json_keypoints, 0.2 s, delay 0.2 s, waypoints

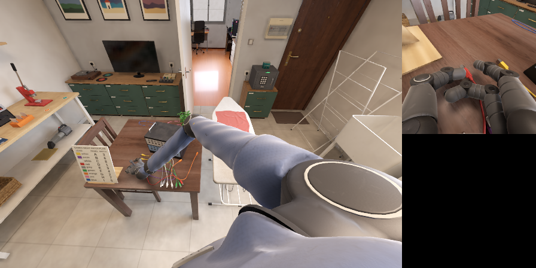R 968 52 776, 85 15 -51, 23 -97 9, 0, tips 0 -18 162, 15 19 178, -15 -25 119. Base. Camera 129 -49 1732, 61 -39 -69, -54 -84 0
{"arm": {"points": [866.9, 33.6, 837.8, 966.1, 61.6, 775.5, 970.6, 42.2, 777.2], "thumb": [0.0, -17.6, 162.3], "index": [15.2, 18.7, 178.1], "middle": [-15.2, -25.1, 118.9]}, "base": [0.0, 0.0, 0.000]}

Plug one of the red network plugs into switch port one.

{"arm": {"points": [866.0, 34.5, 827.0, 965.7, 61.4, 765.1, 970.0, 41.9, 766.9], "thumb": [0.0, -17.5, 162.0], "index": [15.2, 18.6, 178.1], "middle": [-15.2, -25.2, 119.3]}, "base": [0.0, -0.1, 0.000]}
